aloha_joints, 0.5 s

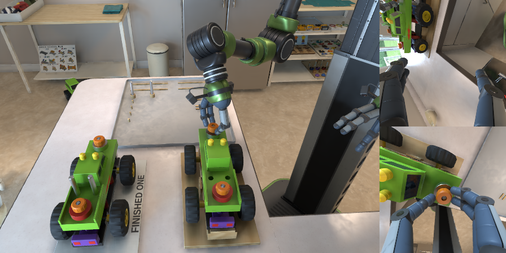R joints -3 11 102 36 -100 115, 533 -139 1085, -1 -5 -100, -19 -98 5, 28, tips 0 -22 144, 12 23 146, -12 23 147. L joints -21 -40 145 0 -100 1, 298 141 1100, 65 -24 -72, -68 25 -69, 126, tips 0 75 145, 12 -74 147, -12 -74 147. Torso joints 831. Base. Camera 965 287 1567, -49 -61 -63, -78 63 0
[-0.360, -0.704, 2.522, -0.002, -1.748, 0.010, 1.00, 0.000, 0.075, 0.145, 0.012, -0.074, 0.147, -0.012, -0.074, 0.147, -0.053, 0.199, 1.775, 0.636, -1.747, 2.007, 0.23, 0.000, -0.022, 0.144, 0.012, 0.023, 0.146, -0.012, 0.023, 0.147, 0.831, 0.000, 0.000, 0.000]

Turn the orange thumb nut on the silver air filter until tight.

[-0.361, -0.707, 2.524, -0.003, -1.746, 0.011, 1.00, 0.000, 0.075, 0.145, 0.012, -0.074, 0.147, -0.012, -0.074, 0.147, -0.049, 0.194, 1.780, 0.639, -1.729, 2.029, 0.04, 0.000, 0.000, 0.135, 0.012, 0.003, 0.139, -0.012, 0.002, 0.139, 0.831, 0.000, 0.000, 0.000]
